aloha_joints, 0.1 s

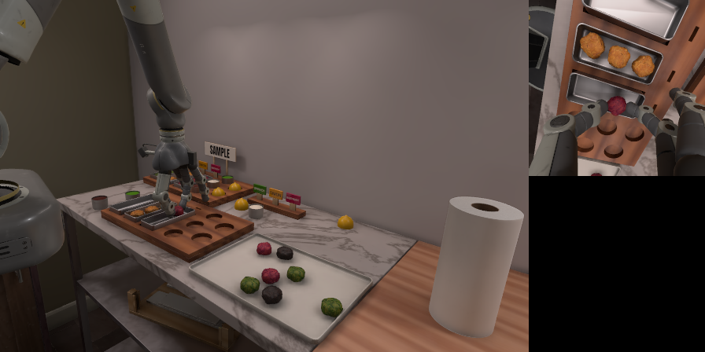R joints 1 26 26 126 -31 36 4, 459 165 57, 2 1 -100, 89 46 3, 28, tips 0 -27 176, 30 95 176, 0 25 178, -30 94 176. Torso joints 692. Base. Camera 85 -621 392, 63 73 -28, 76 -65 3
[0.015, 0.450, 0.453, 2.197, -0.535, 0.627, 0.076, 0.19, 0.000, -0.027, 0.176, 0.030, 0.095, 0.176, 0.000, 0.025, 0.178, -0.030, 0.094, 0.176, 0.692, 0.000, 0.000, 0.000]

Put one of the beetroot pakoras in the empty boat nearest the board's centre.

[-0.003, 0.475, 0.434, 2.198, -0.549, 0.596, 0.104, 0.09, 0.000, -0.019, 0.174, 0.030, 0.096, 0.176, 0.000, 0.015, 0.174, -0.030, 0.094, 0.177, 0.692, 0.000, 0.000, 0.000]
